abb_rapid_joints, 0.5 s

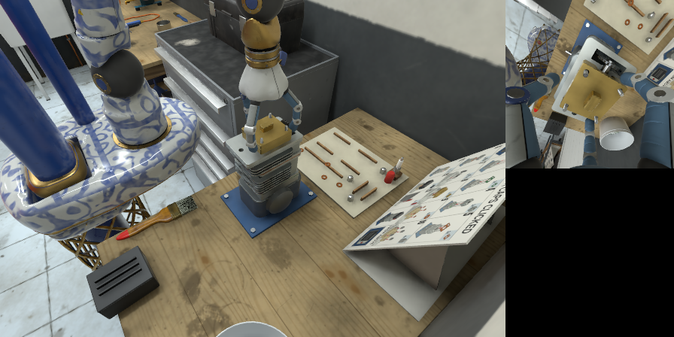R joints 60 6 3 118 -1 55 34, 260 -303 248, 1 -2 -100, 0 -100 2, 101, tips 0 -58 146, 51 29 147, -51 30 147. Torso joints 578. Base. Camera -11 -678 622, 36 58 -73, 82 -57 -4
MoveAbsJ [59.6,5.7,3.3,118.2,-0.6,55.0,33.7], vmax, fine, tool0;
g_MoveTo 100.7;
Set_thumb [0.0,-57.6,146.1];
Set_index [50.6,29.2,146.5];
Set_middle [-51.2,29.5,146.5];
Set_torso [577.8];
Set_base [0.0,0.0,0.0];

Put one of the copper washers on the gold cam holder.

MoveAbsJ [59.3,3.0,2.9,114.2,-0.3,61.7,33.5], vmax, fine, tool0;
g_MoveTo 100.3;
Set_thumb [0.0,-57.3,145.9];
Set_index [51.1,29.6,146.6];
Set_middle [-50.8,29.4,146.5];
